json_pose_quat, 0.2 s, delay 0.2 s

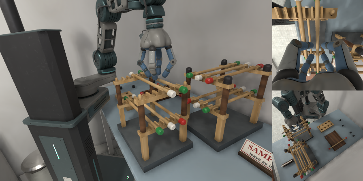R -48 -421 288, 0 0 -100, -11 -99 0, 41, tips 0 -31 157, 30 0 157, 0 30 157, -30 0 158. Base. Camera -566 -477 431, 89 25 -37, 23 -97 -10
{"arm": {"position": [-0.048, -0.421, 0.288], "rotation": [0.001, 0.998, -0.056, 0.000], "gripper": 0.041, "thumb": [0.000, -0.031, 0.157], "index": [0.030, 0.000, 0.157], "middle": [0.000, 0.030, 0.157], "ring": [-0.030, 0.000, 0.158]}, "base": [0.000, 0.000, 0.000]}

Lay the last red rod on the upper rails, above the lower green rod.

{"arm": {"position": [-0.001, -0.440, 0.303], "gripper": 0.040, "thumb": [0.000, -0.030, 0.157], "middle": [0.000, 0.029, 0.157], "ring": [-0.029, 0.000, 0.158]}}
